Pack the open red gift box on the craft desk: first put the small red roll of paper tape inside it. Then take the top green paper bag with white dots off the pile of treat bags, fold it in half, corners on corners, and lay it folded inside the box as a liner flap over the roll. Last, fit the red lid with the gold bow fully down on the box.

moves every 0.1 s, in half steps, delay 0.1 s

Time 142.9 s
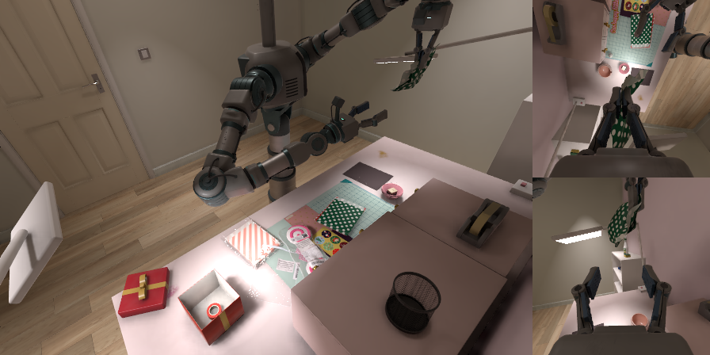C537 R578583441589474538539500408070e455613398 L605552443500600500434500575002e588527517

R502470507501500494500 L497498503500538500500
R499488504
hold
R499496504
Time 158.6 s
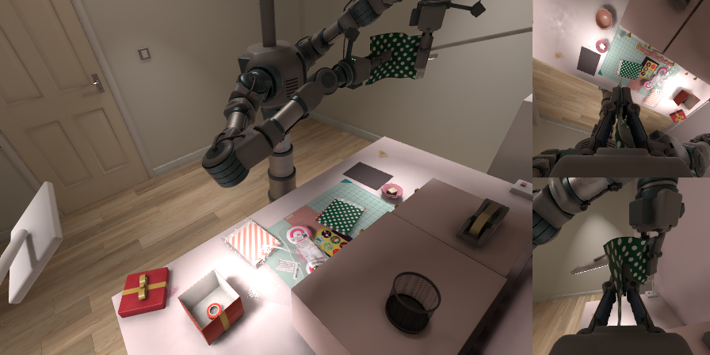C537 R581547448587486547548500412002e471584384 L605552443500600500456500410002e585524517

R499496506 L499498506
hold
hold
R503498515 L499498506500514500500
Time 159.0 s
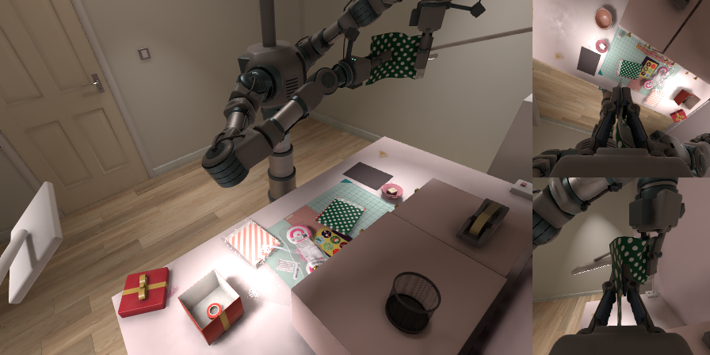C537 R581546448587486547548500412002e471584384 L605552443500600500456500410002e585524517

R509498523500498500500 L499498504500530500500
R517498531 L499498504500544500500
R525498535500496500500 L499498506498554500500
R530498536 L499498506498560500500
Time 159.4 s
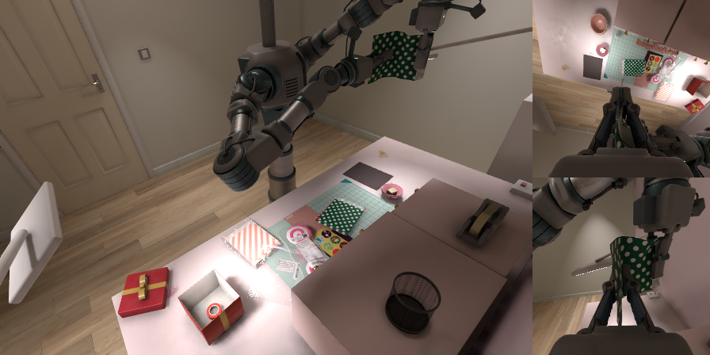C537 R584547452586486548549500413002e477587384 L605552443500600500435500424002e585525516

R533496533 L499498506500562500500
R530496528 L499498506500558500500
R526498521 L497498503500548500500
R513498513 L497498503500528500500
